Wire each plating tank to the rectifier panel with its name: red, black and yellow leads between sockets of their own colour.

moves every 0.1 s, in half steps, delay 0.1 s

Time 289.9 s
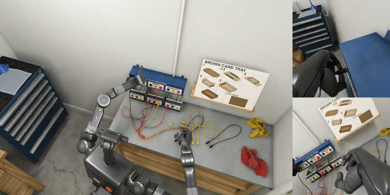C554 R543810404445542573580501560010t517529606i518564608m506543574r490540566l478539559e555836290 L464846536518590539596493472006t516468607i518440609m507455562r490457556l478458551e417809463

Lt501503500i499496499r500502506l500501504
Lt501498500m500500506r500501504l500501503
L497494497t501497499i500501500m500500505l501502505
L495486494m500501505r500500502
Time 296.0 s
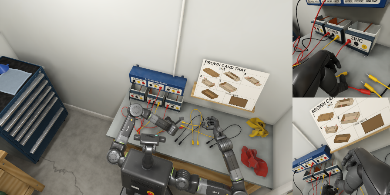C554 R586810424429542557563501578010t517529606i518564608m506543574r490540566l478539559e625836317 L544886463539587530560500420010t518471606i518436608m507457574r490460566l478461559e472813446

L499516499
hold
hold
hold
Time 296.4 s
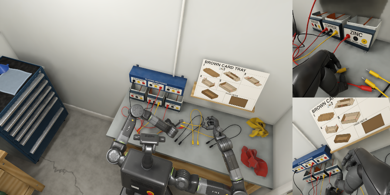C554 R586810424429542557563501578010t517529606i518564608m506543574r490540566l478539559e625836316 L544891462540587530560500420010t518471606i518436608m507457574r490460566l478461559e473818447

hold
hold
L493504504
L491514511
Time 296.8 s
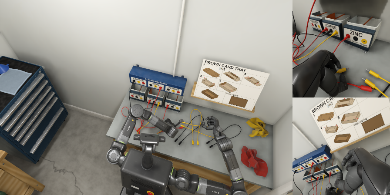C554 R586810424429542557563501578010t517529606i518564608m506543574r490540566l478539559e625836317 L544891463540587530560500420010t518471606i518436608m507457574r490460566l478461559e473818447

L485528519
L482536524500498500500
L483536520
L488532514
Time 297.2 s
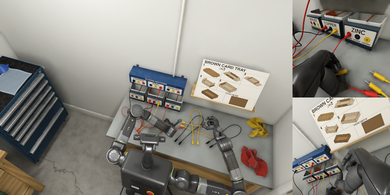C554 R586810424429542557563501578010t517529606i518564608m506543574r490540566l478539559e625836317 L542897467540587530560500420010t518471606i518436608m507457574r490460566l478461559e471821448

L494526505
L496520501
L499516499
L499512499e497520505
